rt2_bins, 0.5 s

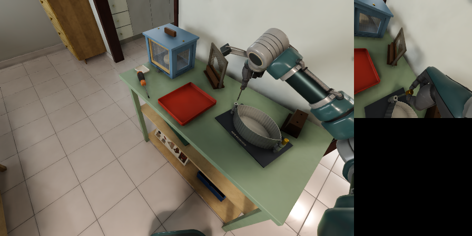R 596 -305 172, 0 -5 -100, 90 -44 2, 5, tips 15 31 124, 16 56 126, 7 45 63, -10 43 56, -22 41 51. Base. Camera 130 -9 562, 63 -5 -78, -8 -100 0

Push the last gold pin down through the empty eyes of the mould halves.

0 128 128 127 128 128 128 255 128 128 128 128 128 128 128 128 128 128 128 128 128 128 128 128 128 128
